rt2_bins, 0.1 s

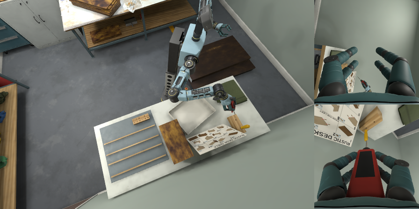R 462 -441 412, 74 -7 -67, 9 100 0, 35, tips 19 -27 129, 19 24 129, -19 25 130, -19 -24 130. L 345 422 317, 93 -37 2, 5 17 98, 40, tips 18 28 131, 19 -28 131, -19 -29 131, -19 28 131. Base. Camera 67 -904 1335, -15 30 -94, 94 33 -4

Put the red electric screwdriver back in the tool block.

0 128 128 128 128 128 128 210 128 128 128 128 128 128 128 128 128 128 128 128 128 128 128 128 128 128 164 128 128 128 128 128 128 128 128 128 128 128 128 132 131 135
